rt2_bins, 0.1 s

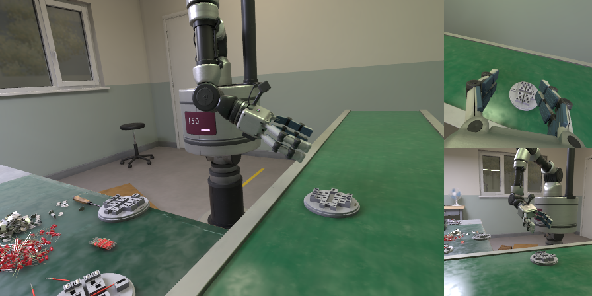R 337 438 142, -22 86 -45, 97 18 -13, 88. Camera 939 591 298, -82 -52 -25, -52 85 -7

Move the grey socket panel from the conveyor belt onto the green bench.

0 130 130 118 126 121 119 70
